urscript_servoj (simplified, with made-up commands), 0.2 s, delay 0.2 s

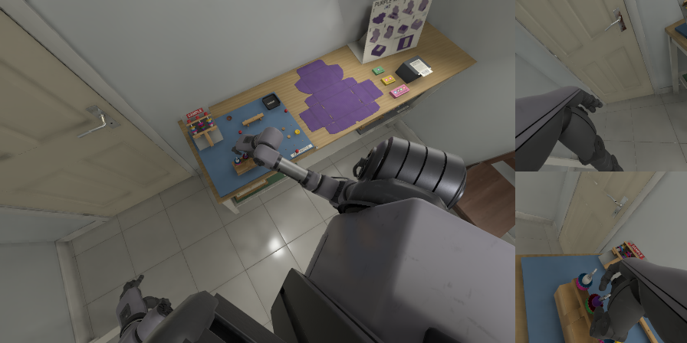R joints -13 11 113 13 -63 -3, 408 -305 937, 0 0 -100, 99 13 0, 15, tips 15 25 108, 23 68 109, 5 44 74, -11 40 66, -27 38 59. L joints -14 6 128 4 -77 4, 390 290 1015, 0 0 -100, -100 0 0, 96, tips 15 12 123, 26 -105 124, 5 -106 125, -16 -106 122, -40 -102 103. Torso joints 626. Base. Camera 187 -45 1710, 16 -27 -95, -86 -51 0
right: servoj([-0.2298, 0.1925, 1.9740, 0.2258, -1.0932, -0.0586])
right: rq_move(214)
right: set_thumb([0.015, 0.025, 0.108])
right: set_index([0.023, 0.068, 0.109])
right: set_middle([0.005, 0.044, 0.074])
right: set_ring([-0.011, 0.040, 0.066])
right: set_little([-0.027, 0.038, 0.059])
left: servoj([-0.2386, 0.1102, 2.2344, 0.0714, -1.3477, 0.0696])
left: rq_move(0)
left: set_thumb([0.015, 0.012, 0.123])
left: set_index([0.026, -0.105, 0.124])
left: set_middle([0.005, -0.106, 0.125])
left: set_ring([-0.016, -0.106, 0.122])
left: set_little([-0.040, -0.102, 0.103])
set_torso([0.626])
set_base([0.000, 0.000, 0.0000])

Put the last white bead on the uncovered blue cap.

right: servoj([-0.2557, 0.2657, 2.1018, 0.2542, -1.1835, 0.0181])
right: rq_move(215)
right: set_little([-0.027, 0.038, 0.060])
left: servoj([-0.2393, 0.1082, 2.2348, 0.0704, -1.3476, 0.0685])
